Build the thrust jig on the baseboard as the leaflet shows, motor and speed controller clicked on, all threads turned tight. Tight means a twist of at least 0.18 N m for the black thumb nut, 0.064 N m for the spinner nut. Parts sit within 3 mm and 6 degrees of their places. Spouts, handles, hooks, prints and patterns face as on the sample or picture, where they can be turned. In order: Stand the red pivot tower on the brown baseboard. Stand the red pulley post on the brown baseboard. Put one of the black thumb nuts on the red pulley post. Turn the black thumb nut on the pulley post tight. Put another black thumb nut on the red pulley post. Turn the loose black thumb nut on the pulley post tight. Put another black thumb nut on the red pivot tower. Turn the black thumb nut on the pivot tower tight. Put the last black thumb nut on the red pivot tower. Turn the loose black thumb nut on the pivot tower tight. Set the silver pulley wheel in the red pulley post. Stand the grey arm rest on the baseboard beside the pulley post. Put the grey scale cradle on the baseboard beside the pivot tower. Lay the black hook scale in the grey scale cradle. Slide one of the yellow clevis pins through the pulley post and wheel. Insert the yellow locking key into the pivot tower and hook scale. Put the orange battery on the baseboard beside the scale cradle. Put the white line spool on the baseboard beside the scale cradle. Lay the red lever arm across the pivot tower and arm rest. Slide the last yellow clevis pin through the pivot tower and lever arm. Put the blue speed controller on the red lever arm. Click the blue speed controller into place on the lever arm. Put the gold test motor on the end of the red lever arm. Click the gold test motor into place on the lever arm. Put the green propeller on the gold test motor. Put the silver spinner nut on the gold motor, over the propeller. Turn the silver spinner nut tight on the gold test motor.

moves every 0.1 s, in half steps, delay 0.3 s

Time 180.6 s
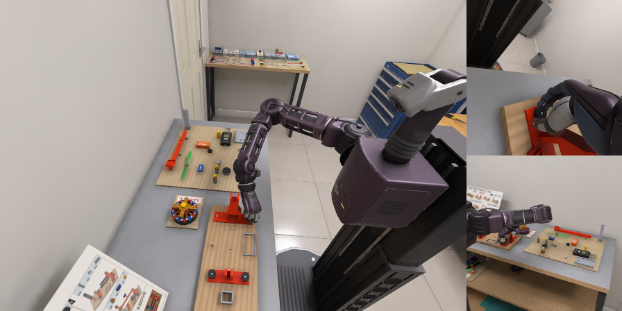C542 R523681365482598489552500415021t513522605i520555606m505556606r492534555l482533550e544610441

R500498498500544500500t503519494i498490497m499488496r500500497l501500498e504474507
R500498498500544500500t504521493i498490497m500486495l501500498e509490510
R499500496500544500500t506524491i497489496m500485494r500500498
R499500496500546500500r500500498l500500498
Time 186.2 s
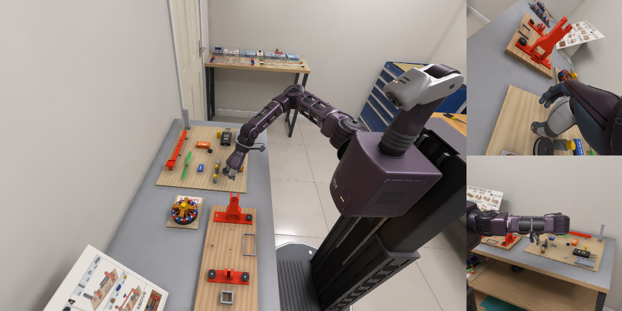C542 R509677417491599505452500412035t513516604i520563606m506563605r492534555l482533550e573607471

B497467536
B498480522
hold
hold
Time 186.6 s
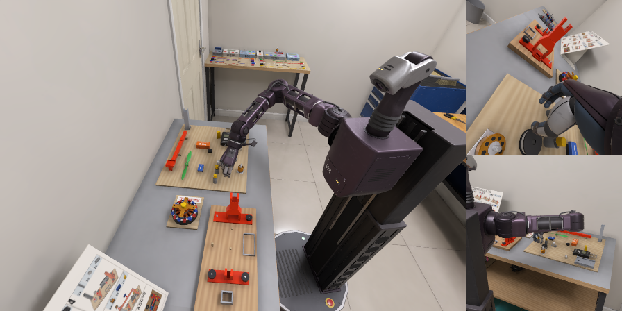C542 R503677421491600503465500406035t513516604i520563606m506563605r492534555l482533550e557607483

hold
hold
hold
hold
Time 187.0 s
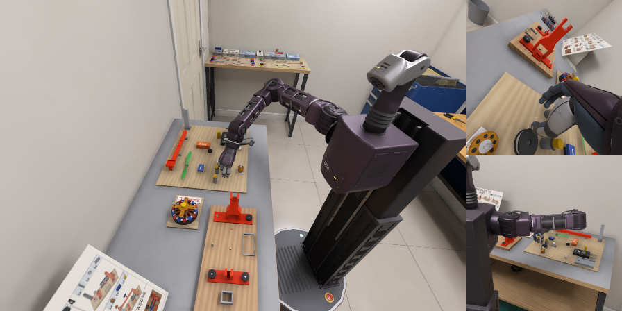C542 R502677420491599504468500405035t513516604i520563606m506563605r492534555l482533550e553607485

hold
hold
R492484518500502500500
R480470544500504498500
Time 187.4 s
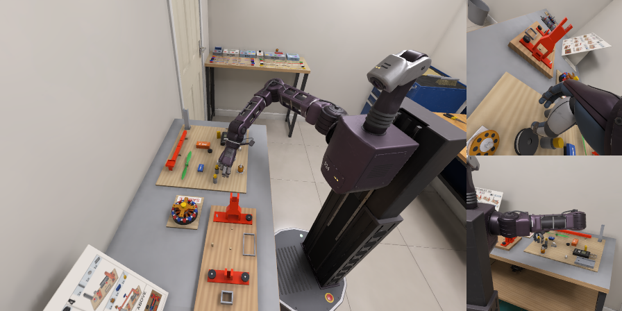C542 R501677421491600503468500405035t513516604i520563606m506563605r492534555l482533550e553607486

R466458570499508496500
R459460584499512494500
R450474595497516495500
R446492598497516495500
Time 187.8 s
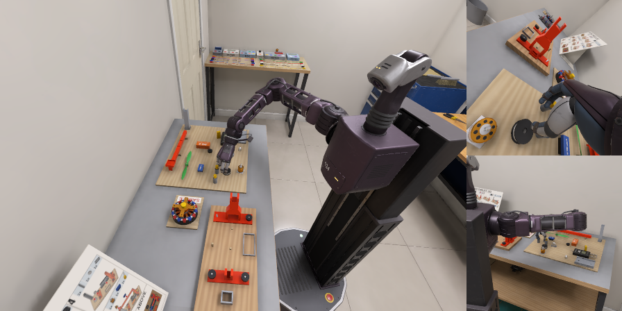C542 R499674426492600503466500406035t513516604i520563606m506563605r492534555l482533550e555607487

R446510598499516494500
R446520596499518494500
R448530596499518494500e470512481
R452534588497516497500e461516475
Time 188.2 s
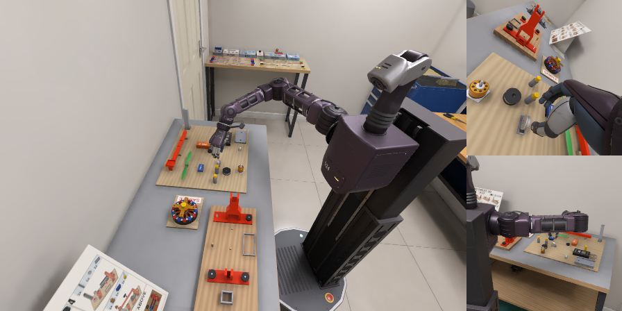C542 R489670445496600501457499410035t513516604i520563606m506563605r492534555l482533550e558607489

R465536566500512498500
R480534542
R494522518
hold
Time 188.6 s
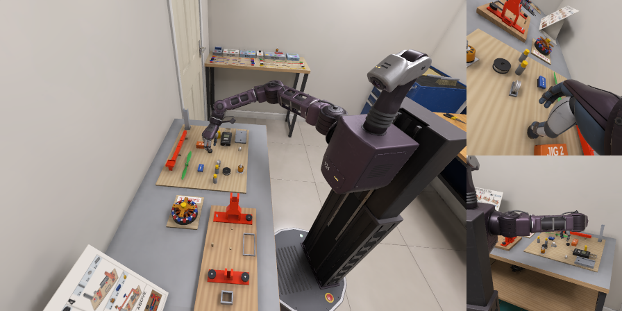C542 R479676463500600499447499415035t513516604i520563606m506563605r492534555l482533550e553609485

R501500498500502500500
hold
hold
hold
